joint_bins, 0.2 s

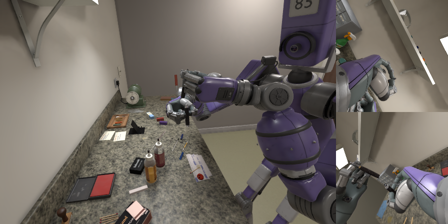R joints 68 33 -26 112 69 -44 81, 547 -6 302, 0 100 -7, 100 0 -1, 2, tips 18 34 106, 20 56 108, 7 46 62, -10 44 55. L joints 75 12 -25 122 18 -60 118, 553 -22 425, 37 -91 19, -93 -38 -1, 0, tips 18 -37 106, 22 -52 107, 6 -45 63, -11 -44 56. Torso joints 446. Camera 746 354 503, -32 -85 -41, -93 37 -4

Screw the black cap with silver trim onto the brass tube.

128 128 128 128 128 128 128 0 128 128 128 128 128 128 128 128 128 128 128 128 139 126 130 128 140 98 135 0 128 128 128 128 128 128 128 128 128 128 128 128 128
